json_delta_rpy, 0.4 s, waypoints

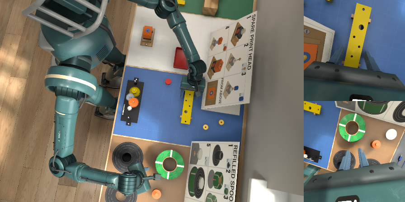R 378 -488 172, 29 17 -94, 50 -87 0, 24. L 519 -95 26, 0 -39 -92, -100 -1 0, 62. Base. Camera 382 -445 1368, -3 22 -98, 99 16 1

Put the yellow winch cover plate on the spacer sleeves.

{"right": {"position": {"x": -0.2, "y": 0.4, "z": 0.6}, "rotation": {"roll": 0.3, "pitch": 0.0, "yaw": 0.7}}, "left": {"position": {"x": -0.2, "y": -0.3, "z": -7.9}, "rotation": {"roll": 0.0, "pitch": -0.2, "yaw": 0.9}}, "base": {"forward": 0.4, "left": 0.5, "turn_left": 0.0}}
